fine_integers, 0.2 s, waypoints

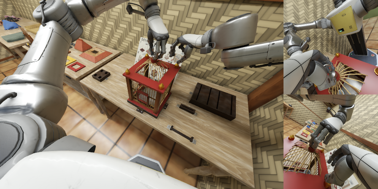R 617 -1 332, 22 26 -94, 60 72 34, 33, tips 14 26 134, 26 75 135, 7 75 135, -11 44 71. L 577 103 351, 0 0 -100, 66 75 0, 21, tips 16 -32 134, 26 -69 136, 7 -69 135, -11 -46 60. Base. Camera 130 24 584, 61 20 -77, 31 -95 0
61706,-84,33208,10222,27998,4967,3340,1448,2562,13397,2561,7509,13525,675,7534,13528,-1067,4363,7125,57716,10274,35082,-11116,-29382,27,2131,1551,-3168,13355,2641,-6907,13574,662,-6933,13482,-1073,-4647,5994,0,0,0

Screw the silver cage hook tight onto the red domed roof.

61695,-76,33223,10221,27995,4951,3348,1447,2572,13398,2556,7560,13516,720,7597,13530,-1068,4400,7092,57640,10287,35093,-7051,-30603,28,2840,1451,-2768,13355,2541,-7407,13474,662,-7433,13482,-1073,-4547,6294,-4,2,3
